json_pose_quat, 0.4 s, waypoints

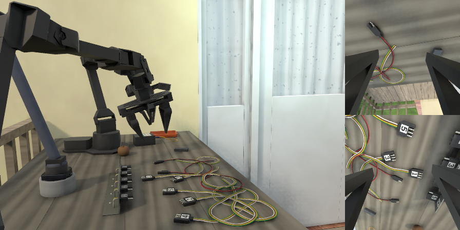R 293 -37 174, 21 16 -96, -91 -31 -25, 66. L 279 298 156, 24 -4 -97, 15 99 0, 53. Camera 310 -795 332, 5 99 -14, 100 -5 -2
{"right": {"position": [0.293, -0.037, 0.174], "rotation": [0.128, -0.810, 0.571, -0.040], "gripper": 0.066}, "left": {"position": [0.279, 0.298, 0.156], "rotation": [0.121, 0.076, 0.990, -0.009], "gripper": 0.053}}

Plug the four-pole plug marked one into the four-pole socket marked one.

{"right": {"position": [0.292, -0.008, 0.155], "rotation": [0.103, -0.885, 0.448, -0.068]}, "left": {"rotation": [0.121, 0.076, 0.990, -0.008], "gripper": 0.052}}
